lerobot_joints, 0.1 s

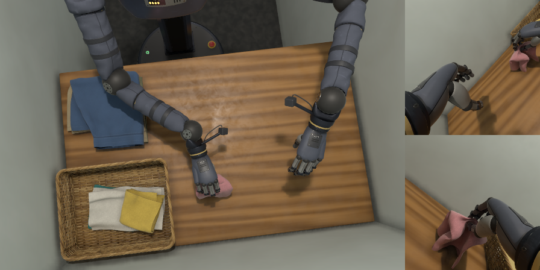R joints 43 0 -54 70 -25 -46 62, 704 78 125, 60 11 -79, 78 15 61, 7, tips 14 40 123, 21 61 126, 4 62 126, -13 55 122, -28 56 109. L joints 69 68 -68 95 79 -38 4, 636 339 238, 29 -12 -95, -88 36 -31, 69, tips 15 -5 124, 21 -89 125, 4 -89 125, -13 -89 122, -28 -91 109. Torso joints 722. Base. Camera 617 47 1169, -9 1 -100, 13 99 0
{"right_j1.pos": 43.3, "right_j2.pos": -0.3, "right_j3.pos": -54.3, "right_j4.pos": 70.4, "right_j5.pos": -25.2, "right_j6.pos": -45.9, "right_j7.pos": 62.1, "right_grip.pos": 7, "right_thumb_x.pos": 13.9, "right_thumb_y.pos": 40.0, "right_thumb_z.pos": 122.7, "right_index_x.pos": 21.1, "right_index_y.pos": 61.1, "right_index_z.pos": 126.0, "right_middle_x.pos": 3.8, "right_middle_y.pos": 62.3, "right_middle_z.pos": 126.0, "right_ring_x.pos": -12.7, "right_ring_y.pos": 55.4, "right_ring_z.pos": 121.5, "right_little_x.pos": -28.0, "right_little_y.pos": 56.3, "right_little_z.pos": 109.3, "left_j1.pos": 69.0, "left_j2.pos": 68.1, "left_j3.pos": -68.2, "left_j4.pos": 94.5, "left_j5.pos": 79.2, "left_j6.pos": -37.7, "left_j7.pos": 4.0, "left_grip.pos": 72, "left_thumb_x.pos": 14.8, "left_thumb_y.pos": -4.8, "left_thumb_z.pos": 124.3, "left_index_x.pos": 21.1, "left_index_y.pos": -88.8, "left_index_z.pos": 125.2, "left_middle_x.pos": 3.7, "left_middle_y.pos": -89.1, "left_middle_z.pos": 125.1, "left_ring_x.pos": -12.9, "left_ring_y.pos": -89.3, "left_ring_z.pos": 121.6, "left_little_x.pos": -27.6, "left_little_y.pos": -91.2, "left_little_z.pos": 108.5, "t1.pos": 722.3, "forward.pos": 0.0, "left.pos": 0.0, "turn_left.pos": 0.0}

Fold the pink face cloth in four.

{"right_j1.pos": 43.2, "right_j2.pos": -0.3, "right_j3.pos": -54.2, "right_j4.pos": 70.7, "right_j5.pos": -25.6, "right_j6.pos": -45.9, "right_j7.pos": 62.4, "right_grip.pos": 0, "right_thumb_x.pos": 16.5, "right_thumb_y.pos": 51.4, "right_thumb_z.pos": 118.3, "right_index_x.pos": 20.5, "right_index_y.pos": 50.5, "right_index_z.pos": 122.2, "right_middle_x.pos": 4.4, "right_middle_y.pos": 56.8, "right_middle_z.pos": 123.2, "right_ring_x.pos": -12.6, "right_ring_y.pos": 54.5, "right_ring_z.pos": 121.2, "right_little_x.pos": -28.0, "right_little_y.pos": 56.2, "right_little_z.pos": 109.3, "left_j1.pos": 69.0, "left_j2.pos": 68.1, "left_j3.pos": -68.2, "left_j4.pos": 94.5, "left_j5.pos": 79.2, "left_j6.pos": -37.7, "left_j7.pos": 4.0, "left_grip.pos": 72, "left_thumb_x.pos": 14.8, "left_thumb_y.pos": -5.3, "left_thumb_z.pos": 124.3, "left_index_x.pos": 21.1, "left_index_y.pos": -88.5, "left_index_z.pos": 125.2, "left_middle_x.pos": 3.7, "left_middle_y.pos": -88.8, "left_middle_z.pos": 125.2, "left_ring_x.pos": -12.9, "left_ring_y.pos": -89.1, "left_ring_z.pos": 121.6, "left_little_x.pos": -27.8, "left_little_y.pos": -90.9, "left_little_z.pos": 108.3, "t1.pos": 722.3, "forward.pos": 0.0, "left.pos": 0.0, "turn_left.pos": 0.0}
